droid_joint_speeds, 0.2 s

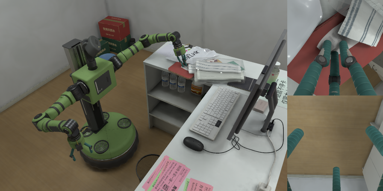R joints 109 84 -89 95 -86 109 -113, 390 -485 781, 0 0 -100, 82 57 0, 102. L joints 134 66 -116 73 103 -84 -92, 543 472 880, 42 -5 -90, 90 -11 43, 17. Torso joints 437. Camera 1183 -849 1858, -47 58 -66, 81 58 -7

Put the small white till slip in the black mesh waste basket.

[0.00, 0.00, 0.00, 0.00, 0.00, 0.00, 0.00, 0.00, 0.01, 0.03, 0.01, 0.03, 0.00, 0.00, 0.01, 0.87, 0.000]
